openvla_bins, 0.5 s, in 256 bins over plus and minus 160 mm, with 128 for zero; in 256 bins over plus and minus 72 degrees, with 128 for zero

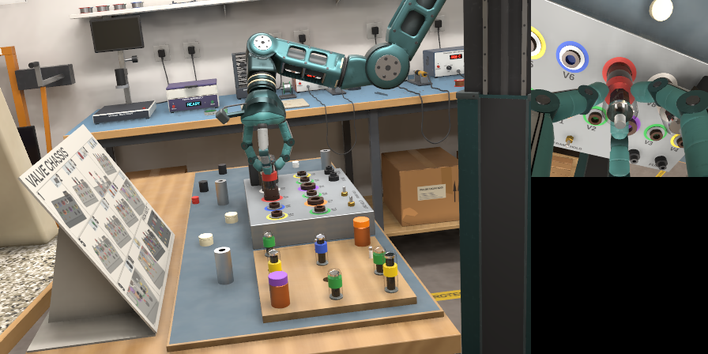R 6 -24 1297, 9 96 26, 10 -27 96, 25, tips 0 -20 151, 18 10 151, -18 11 151. Base. Camera 452, -10 -96 -26

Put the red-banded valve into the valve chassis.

127 123 126 128 128 128 50 128 106 139 153 143 144 104 142 143 128 128 128
